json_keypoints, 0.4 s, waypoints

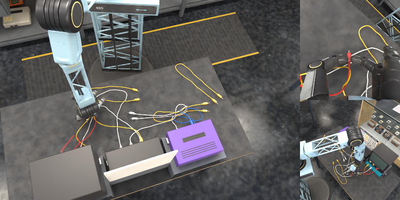R 571 -139 50, -32 -21 -92, -77 62 13, 5, tips 0 -17 159, 30 104 173, 0 11 160, -30 103 172. Base. Camera 1095 138 1374, -41 5 -91, 0 100 6
{"arm": {"points": [609.3, -113.9, 161.2, 580.4, -146.6, 48.7, 561.0, -131.0, 52.0], "thumb": [0.0, -17.2, 158.7], "index": [30.3, 103.6, 172.7], "middle": [0.0, 11.2, 160.3], "ring": [-30.3, 103.1, 172.1]}, "base": [0.0, 0.0, 0.000]}

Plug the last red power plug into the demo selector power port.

{"arm": {"points": [609.6, -113.4, 167.5, 578.4, -144.3, 55.4, 562.9, -131.9, 58.1], "thumb": [0.0, -6.1, 151.6], "index": [30.3, 99.8, 174.6], "middle": [0.0, -6.2, 149.3], "ring": [-30.3, 93.6, 177.0]}}
